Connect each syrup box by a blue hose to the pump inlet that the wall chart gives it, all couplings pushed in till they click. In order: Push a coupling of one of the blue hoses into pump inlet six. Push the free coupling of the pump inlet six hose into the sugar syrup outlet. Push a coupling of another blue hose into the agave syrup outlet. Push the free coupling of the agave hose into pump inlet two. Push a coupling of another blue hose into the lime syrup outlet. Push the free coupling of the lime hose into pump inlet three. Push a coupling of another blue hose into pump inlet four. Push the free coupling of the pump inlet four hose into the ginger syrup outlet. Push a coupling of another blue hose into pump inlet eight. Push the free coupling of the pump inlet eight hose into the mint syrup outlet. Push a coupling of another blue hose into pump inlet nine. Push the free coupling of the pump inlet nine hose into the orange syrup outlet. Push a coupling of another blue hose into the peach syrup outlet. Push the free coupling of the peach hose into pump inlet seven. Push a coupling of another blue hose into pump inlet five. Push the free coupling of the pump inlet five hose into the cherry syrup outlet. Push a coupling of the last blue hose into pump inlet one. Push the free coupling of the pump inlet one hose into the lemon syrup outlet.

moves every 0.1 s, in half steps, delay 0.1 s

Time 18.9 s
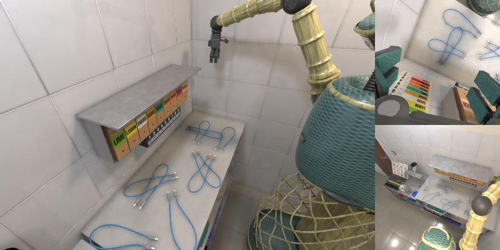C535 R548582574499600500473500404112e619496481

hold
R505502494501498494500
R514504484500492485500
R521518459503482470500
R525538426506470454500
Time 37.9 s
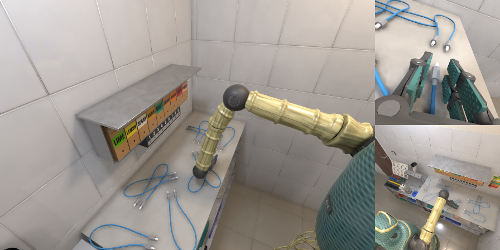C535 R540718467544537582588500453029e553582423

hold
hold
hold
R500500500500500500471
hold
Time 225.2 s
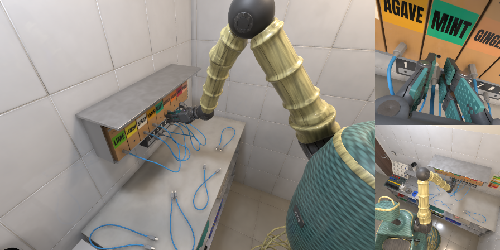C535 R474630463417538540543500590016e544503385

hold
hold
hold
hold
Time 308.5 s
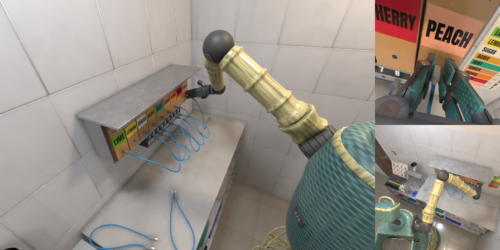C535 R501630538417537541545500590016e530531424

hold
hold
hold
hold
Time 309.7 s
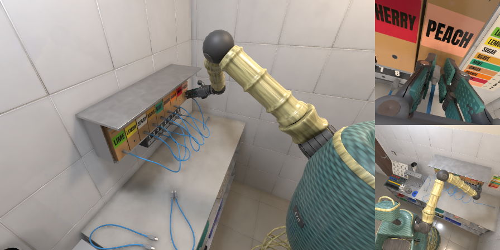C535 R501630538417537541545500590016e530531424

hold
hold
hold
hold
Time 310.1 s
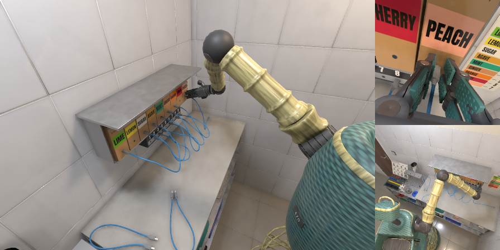C535 R501630538417537541545500590016e530531424

hold
hold
hold
hold
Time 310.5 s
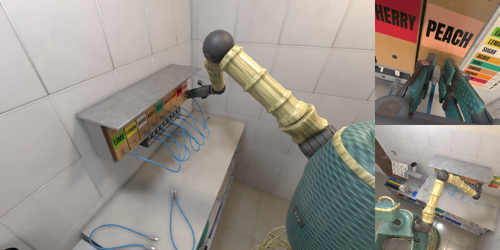C535 R501630538417537541545500590016e530531424

hold
hold
hold
hold
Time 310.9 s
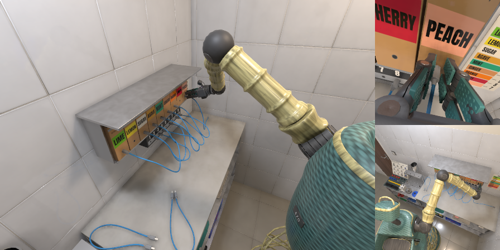C535 R501630538417537541545500590016e530531424

hold
hold
hold
hold
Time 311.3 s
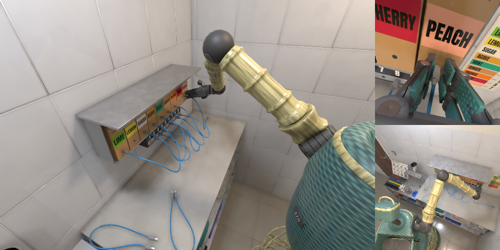C535 R501630538417537541545500590016e530531424

hold
hold
hold
hold
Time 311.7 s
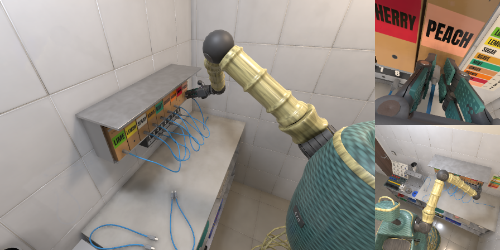C535 R501630538417537541545500590016e530531424

hold
hold
hold
hold
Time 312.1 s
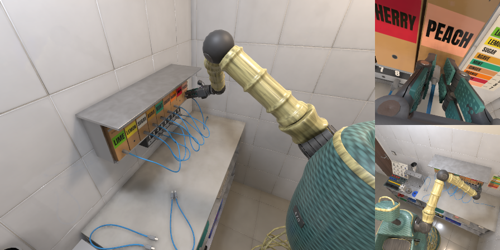C535 R501630538417537541545500590016e530531424

hold
hold
hold
hold
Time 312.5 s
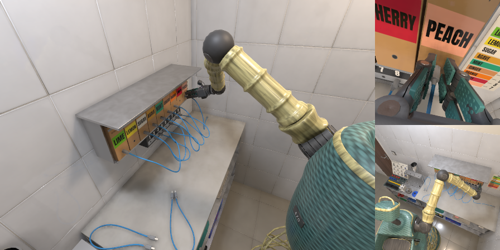C535 R501630538417537541545500590016e530531424

hold
hold
hold
hold
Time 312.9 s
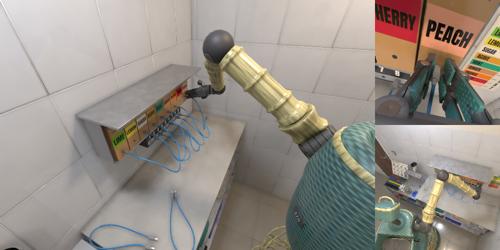C535 R501630538417537541545500590016e530531424

hold
hold
hold
hold
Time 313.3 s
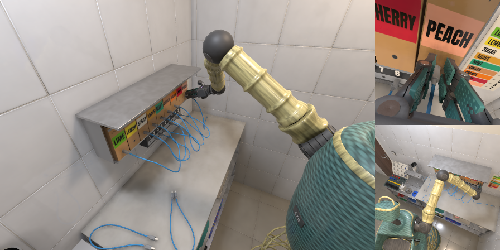C535 R501630538417537541545500590016e530531424

hold
hold
hold
hold
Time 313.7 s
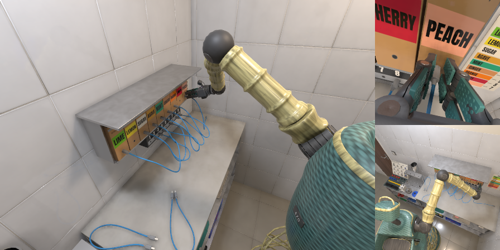C535 R501630538417537541545500590016e530531424

hold
hold
hold
hold
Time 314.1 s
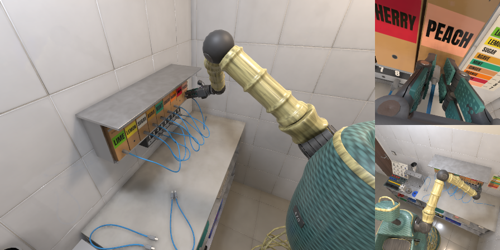C535 R501630538417537541545500590016e530531424

hold
hold
hold
hold
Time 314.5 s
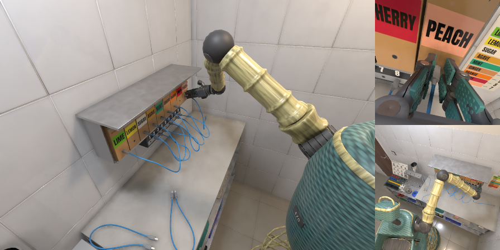C535 R501630538417537541545500590016e530531424

hold
hold
hold
hold
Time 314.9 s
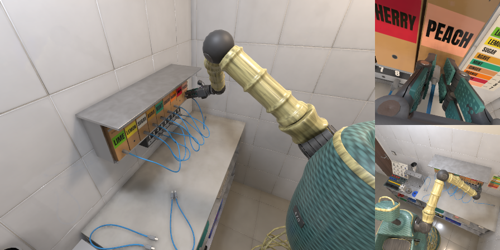C535 R501630538417537541545500590016e530531424

hold
hold
hold
hold
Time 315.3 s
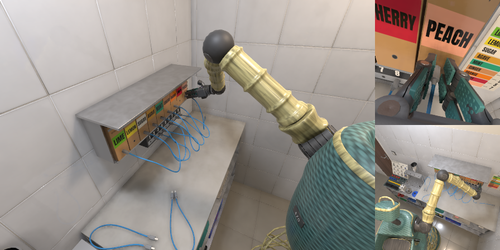C535 R501630538417537541545500590016e530531424

hold
hold
hold
hold
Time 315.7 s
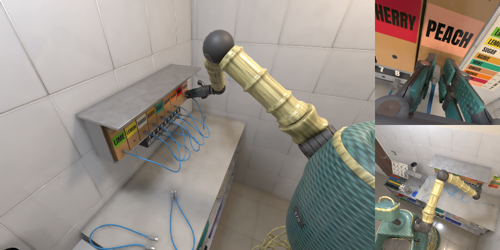C535 R501630538417537541545500590016e530531424

hold
hold
hold
hold
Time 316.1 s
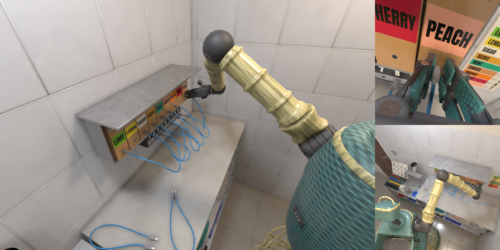C535 R501630538417537541545500590016e530531424

hold
hold
hold
hold
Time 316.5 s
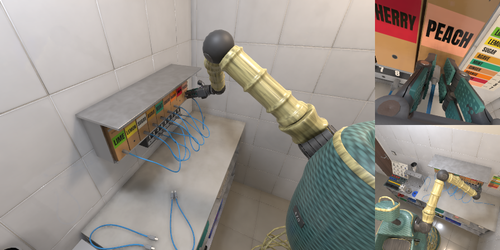C535 R501630538417537541545500590016e530531424

hold
hold
hold
hold
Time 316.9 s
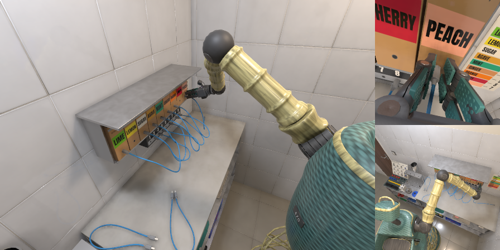C535 R501630538417537541545500590016e530531424

hold
hold
hold
hold
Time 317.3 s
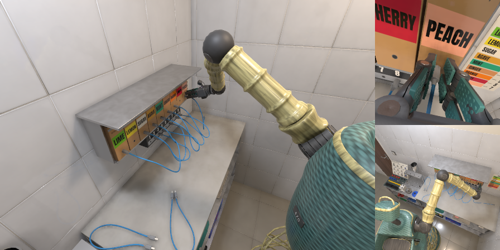C535 R501630538417537541545500590016e530531424

hold
hold
hold
hold
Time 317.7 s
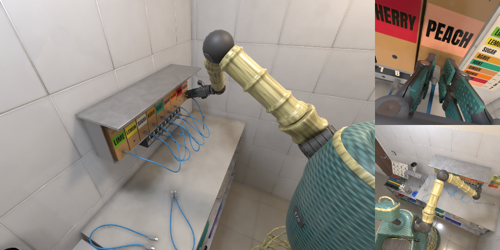C535 R501630538417537541545500590016e530531424

hold
hold
hold
hold
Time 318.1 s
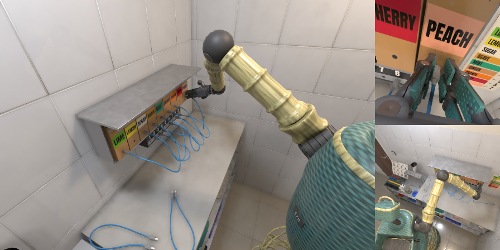C535 R501630538417537541545500590016e530531424

hold
hold
hold
hold
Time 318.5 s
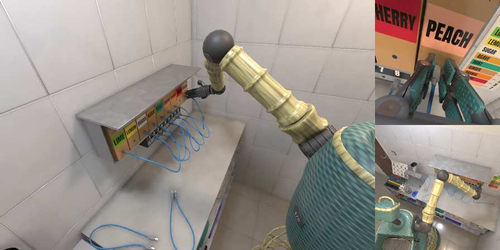C535 R501630538417537541545500590016e530531424

hold
hold
hold
hold
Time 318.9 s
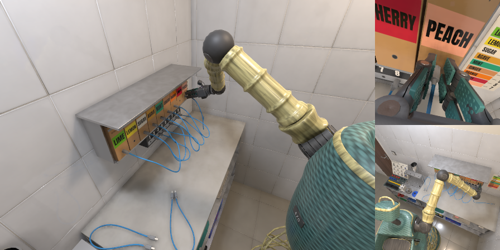C535 R501630538417537541545500590016e530531424

hold
hold
hold
hold
